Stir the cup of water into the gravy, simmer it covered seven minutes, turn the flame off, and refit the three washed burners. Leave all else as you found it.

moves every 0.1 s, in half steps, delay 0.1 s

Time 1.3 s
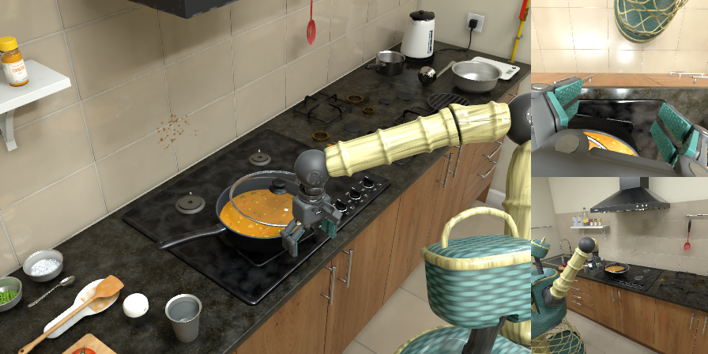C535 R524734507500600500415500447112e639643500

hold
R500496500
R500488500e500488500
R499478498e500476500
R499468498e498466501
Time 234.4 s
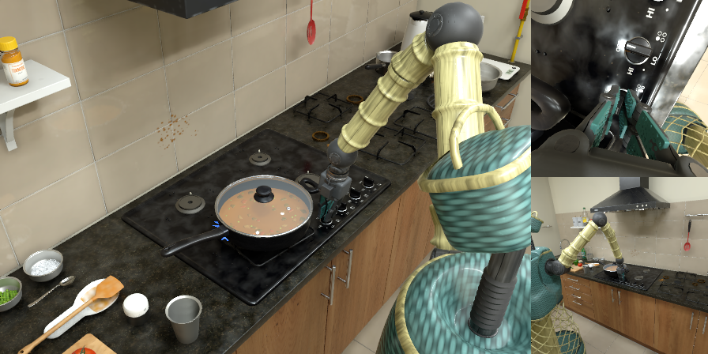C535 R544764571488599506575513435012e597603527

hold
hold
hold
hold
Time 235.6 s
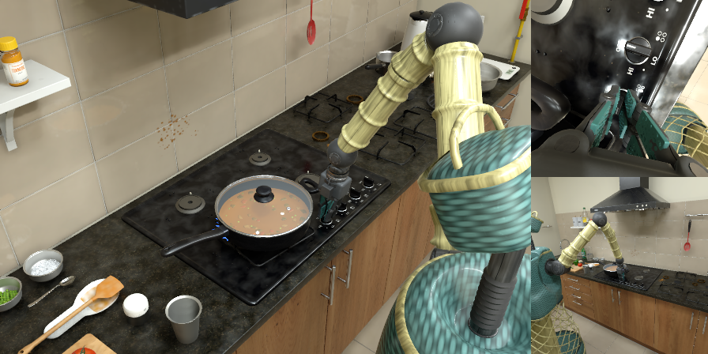C535 R544764571488599506575513435012e597603527

hold
hold
hold
hold
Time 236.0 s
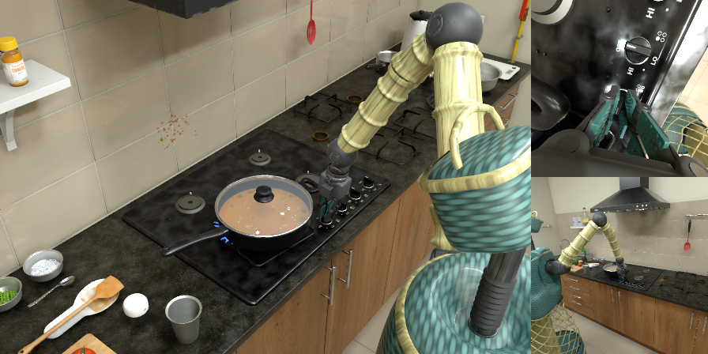C535 R544764571488599506575513435012e597603527

hold
hold
hold
hold
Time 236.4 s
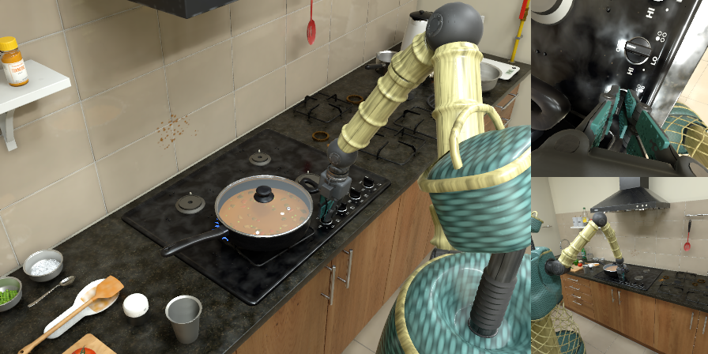C535 R544764571488599506575513435012e598603527

hold
hold
hold
hold
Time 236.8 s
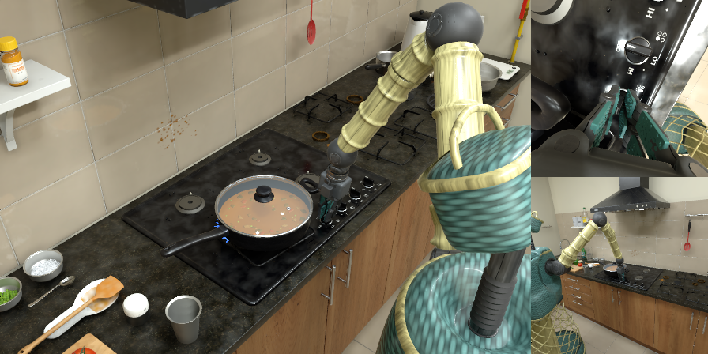C535 R544764571488599506575513435012e597603527

hold
hold
hold
hold
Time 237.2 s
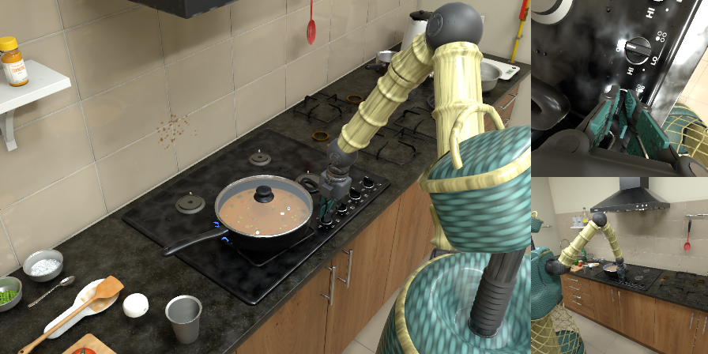C535 R544764571488599506575513435012e597603527

hold
hold
hold
hold
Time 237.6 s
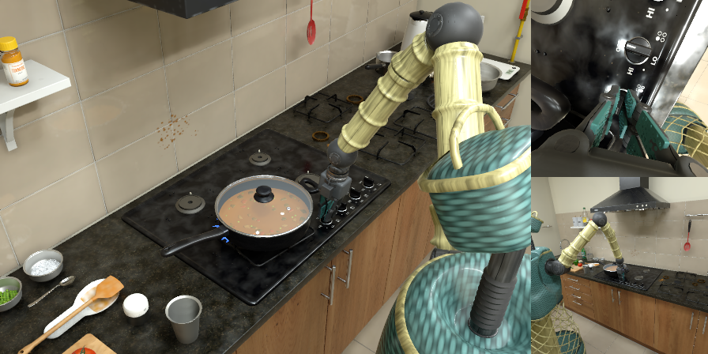C535 R544764571488599506575513435012e598603527

hold
hold
hold
hold
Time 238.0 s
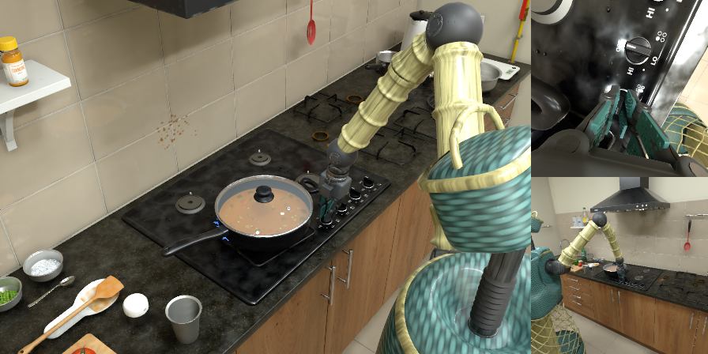C535 R544764571488599506575513435012e597603527

hold
hold
hold
hold
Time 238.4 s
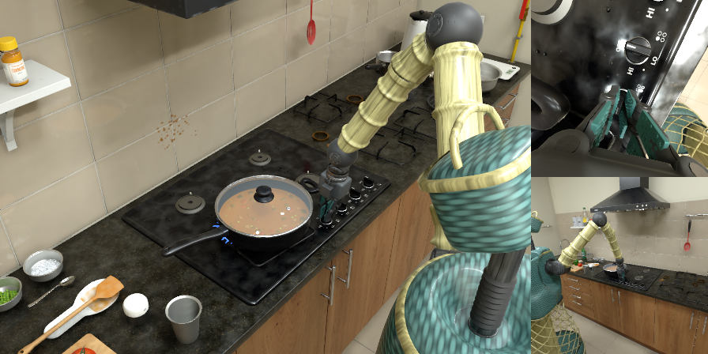C535 R544764571488599506575513435012e597603527

hold
hold
hold
hold
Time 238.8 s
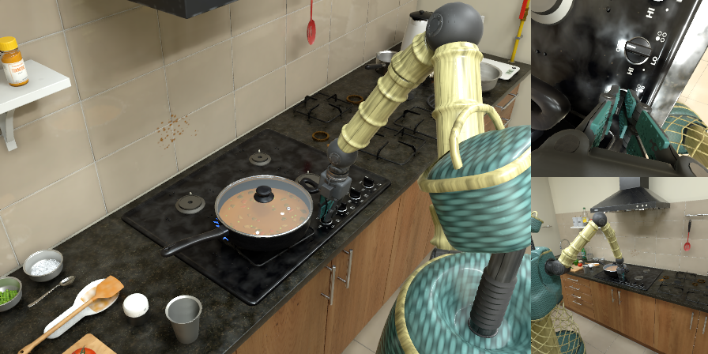C535 R544764571488599506575513435012e598603527

hold
hold
hold
hold
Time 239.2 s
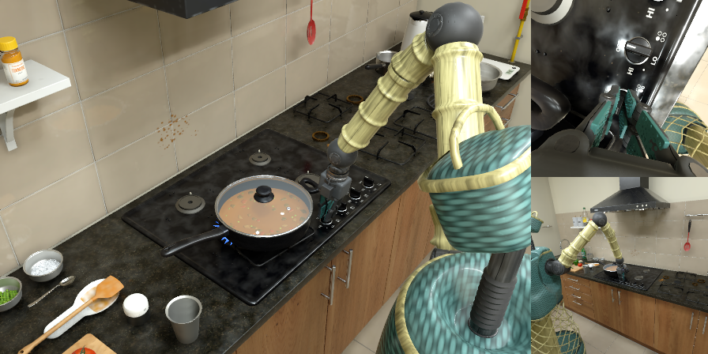C535 R544764571488599506575513435012e597603527

hold
hold
hold
hold
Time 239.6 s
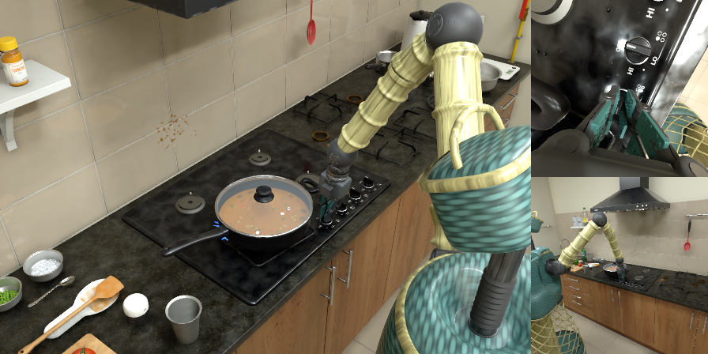C535 R544764571488599506575513435012e597603527

hold
hold
hold
hold
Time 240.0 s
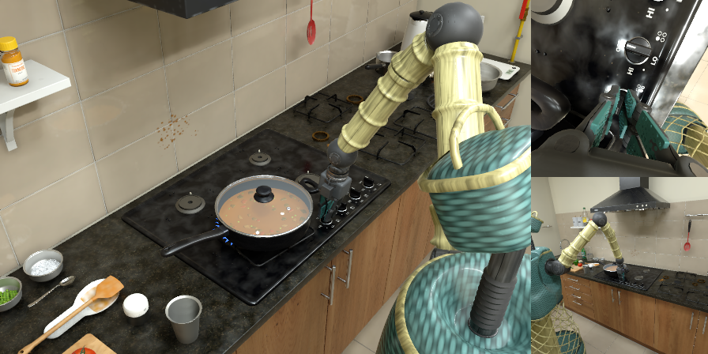C535 R544764571488599506575513435012e598603527

hold
hold
hold
hold
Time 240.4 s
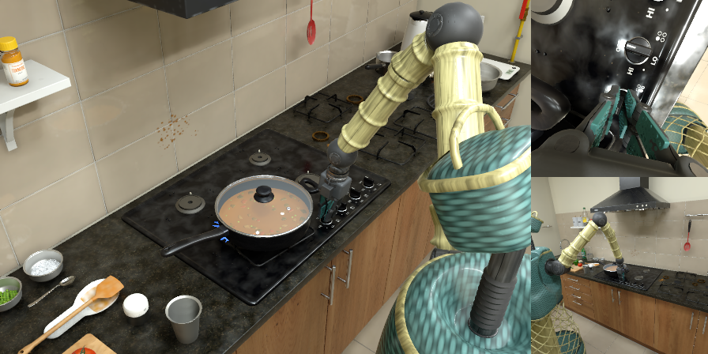C535 R544764571488599506575513435012e597603527

hold
hold
hold
hold
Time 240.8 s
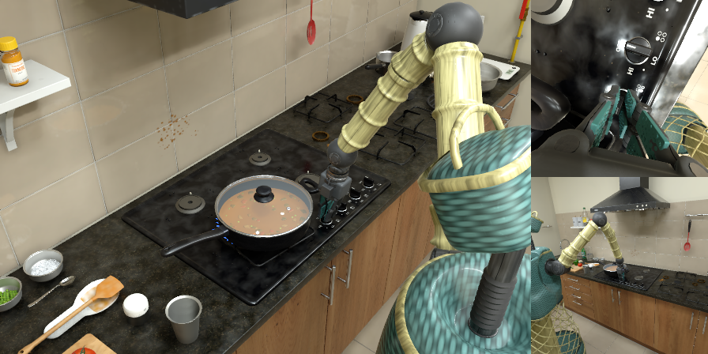C535 R544764571488599506575513435012e597603527

hold
hold
hold
hold
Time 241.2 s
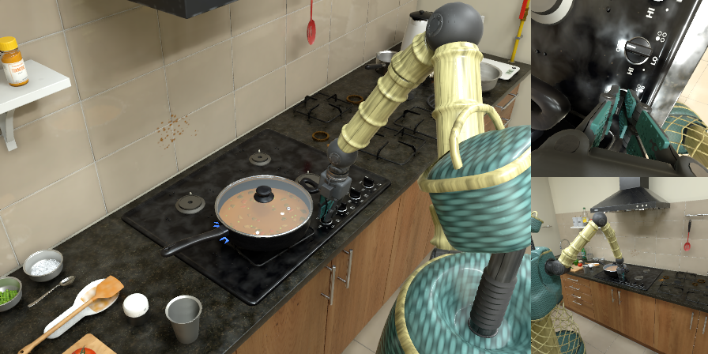C535 R544764571488599506575513435012e598603527

hold
hold
hold
hold
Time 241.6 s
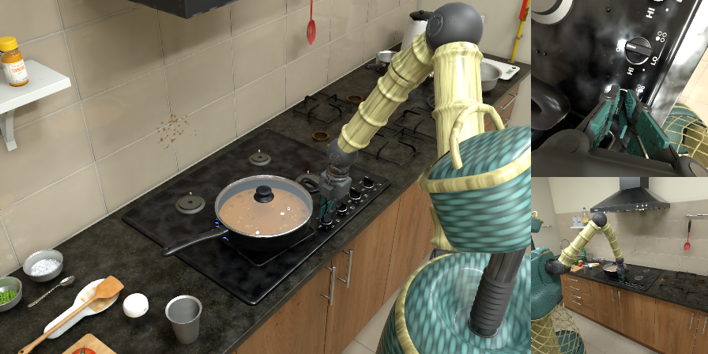C535 R544764571488599506575513435012e598603527

hold
hold
hold
hold
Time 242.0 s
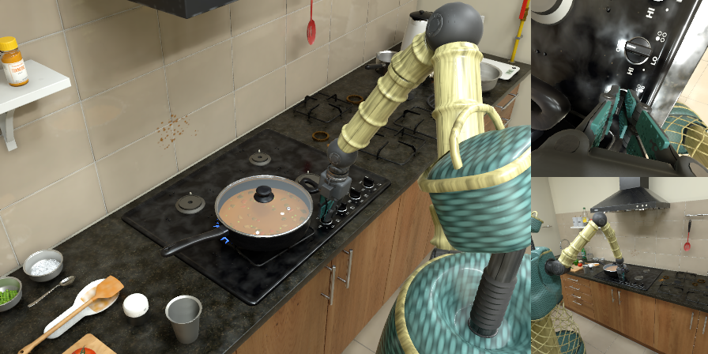C535 R544764571488599506575513435012e597603527

hold
hold
hold
hold
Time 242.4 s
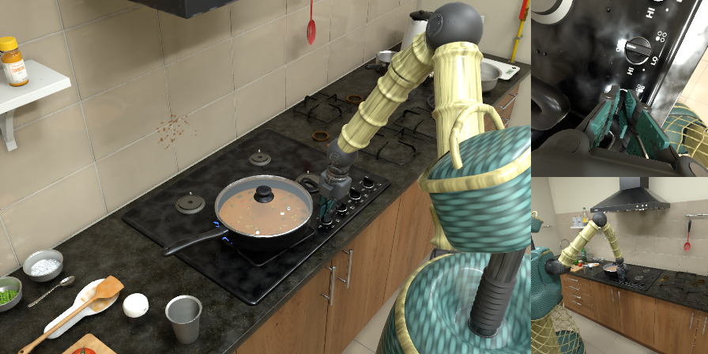C535 R544764571488599506575513435012e598603527

hold
hold
hold
hold
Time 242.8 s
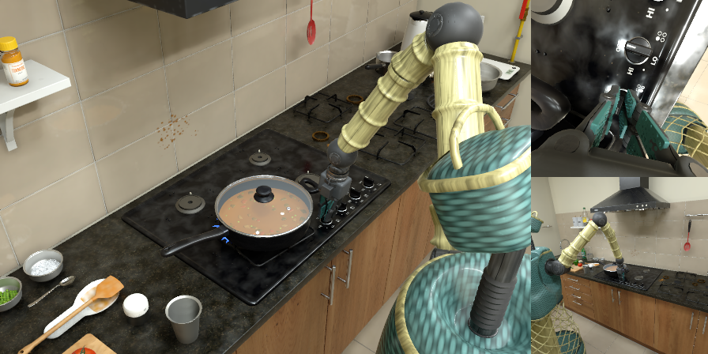C535 R544764571488599506575513435012e597603527

hold
hold
hold
hold
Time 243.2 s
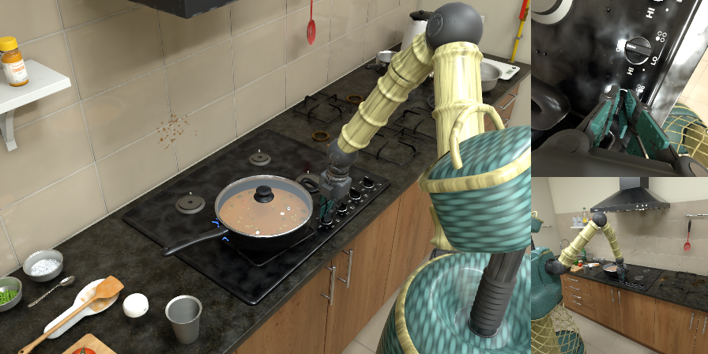C535 R544764571488599506575513435012e597603527

hold
hold
hold
hold
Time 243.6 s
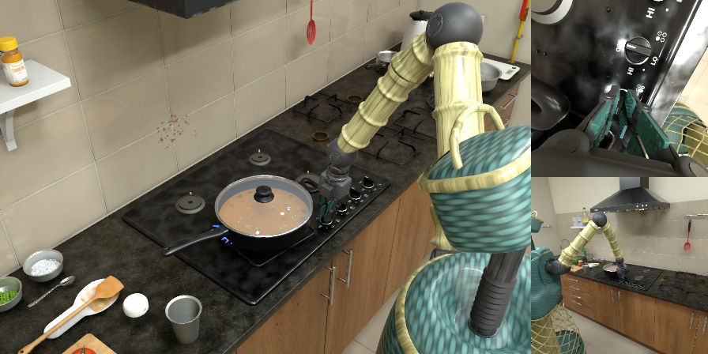C535 R544764571488599506575513435012e598603527

hold
hold
hold
hold
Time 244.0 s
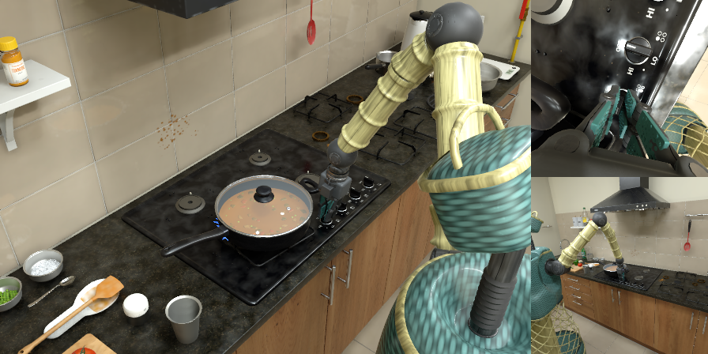C535 R544764571488599506575513435012e598603527

hold
hold
hold
hold
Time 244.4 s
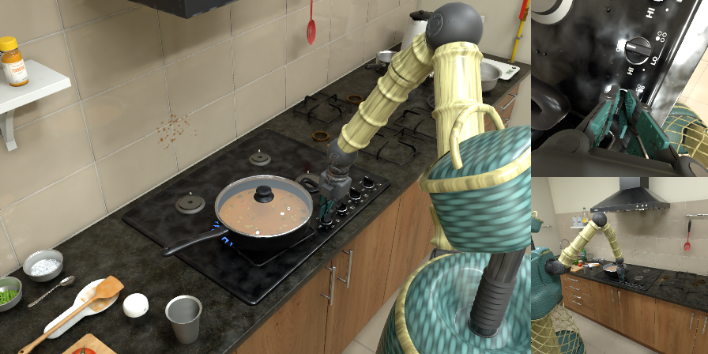C535 R544764571488599506575513435012e597603527

hold
hold
hold
hold
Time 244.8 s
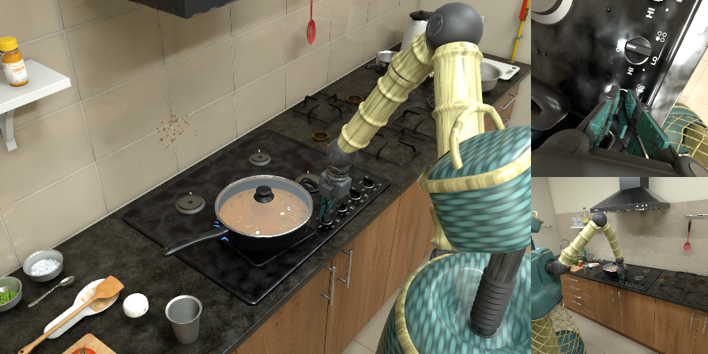C535 R544764571488599506575513435012e598603527

hold
hold
hold
hold
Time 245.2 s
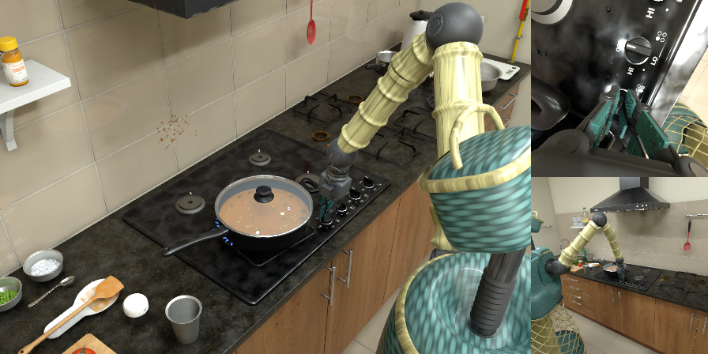C535 R544764571488599506575513435012e598603527

hold
hold
hold
hold
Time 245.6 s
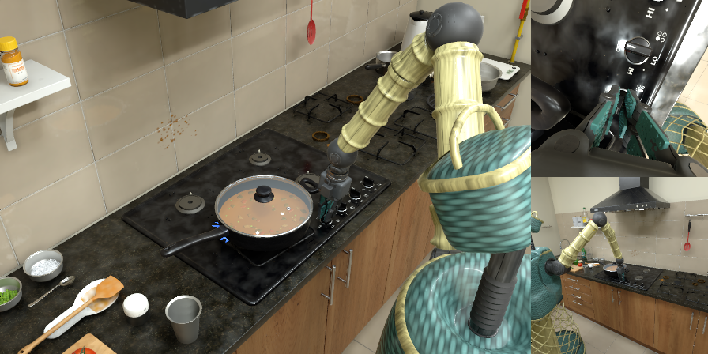C535 R544764571488599506575513435012e597603527

hold
hold
hold
hold
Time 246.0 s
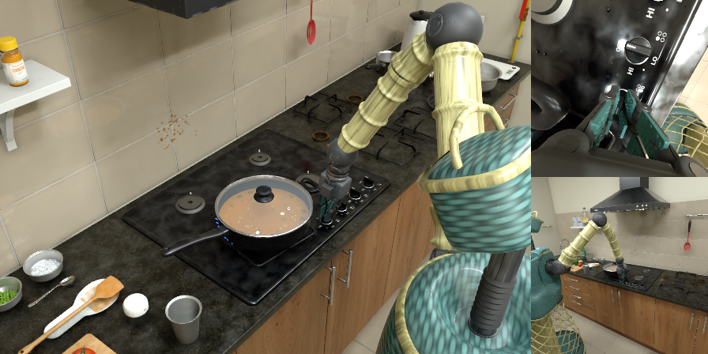C535 R544764571488599506575513435012e598603527

hold
hold
hold
hold
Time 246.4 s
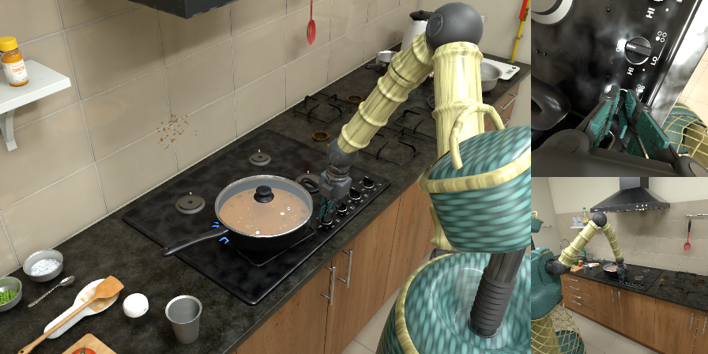C535 R544764571488599506575513435012e598603527

hold
hold
hold
hold
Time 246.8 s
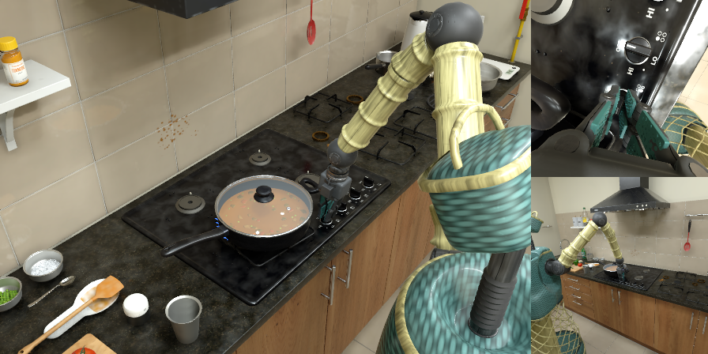C535 R544764571488599506575513435012e597603527

hold
hold
hold
hold
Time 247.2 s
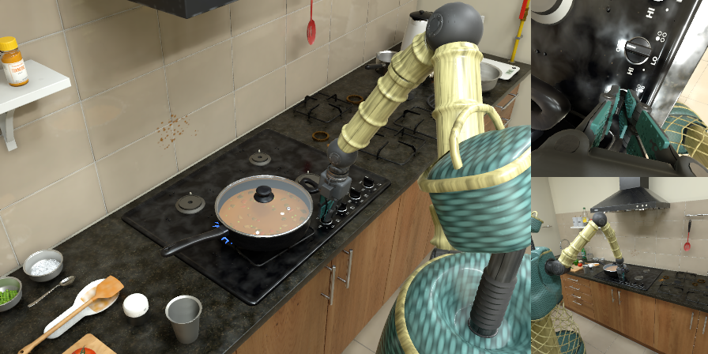C535 R544764571488599506575513435012e598603527

hold
hold
hold
hold
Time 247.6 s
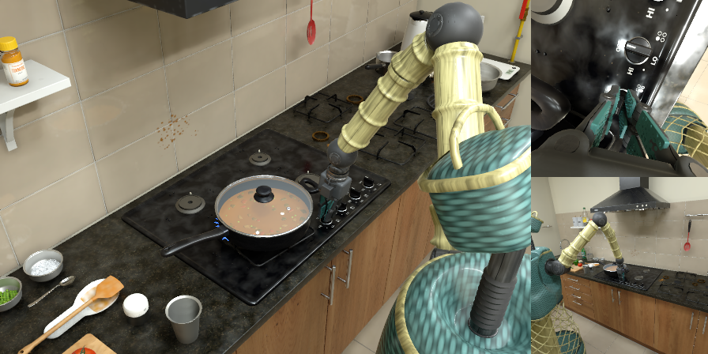C535 R544764571488599506575513435012e598603527

hold
hold
hold
hold
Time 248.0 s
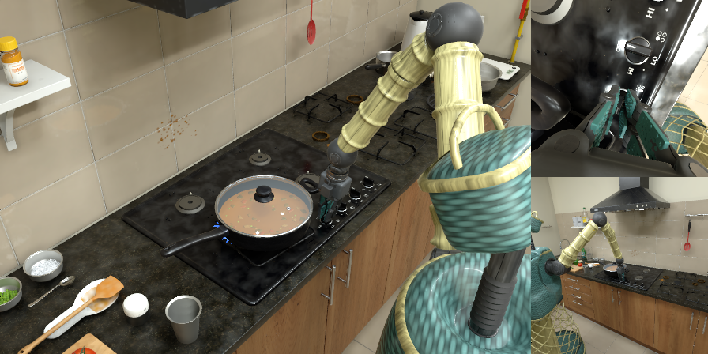C535 R544764571488599506575513435012e597603527

hold
hold
hold
hold
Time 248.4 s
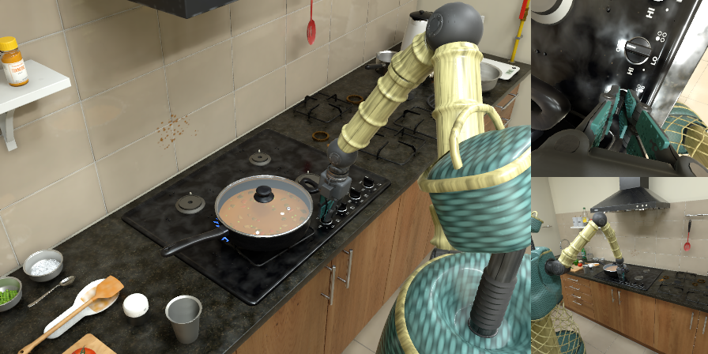C535 R544764571488599506575513435012e598603527

hold
hold
hold
hold
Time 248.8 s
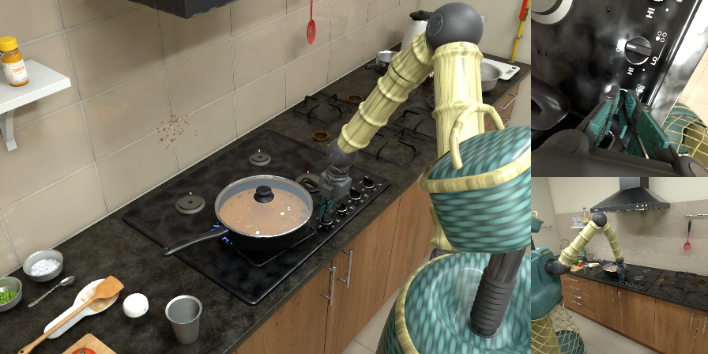C535 R544764571488599506575513435012e598603527

hold
hold
hold
hold
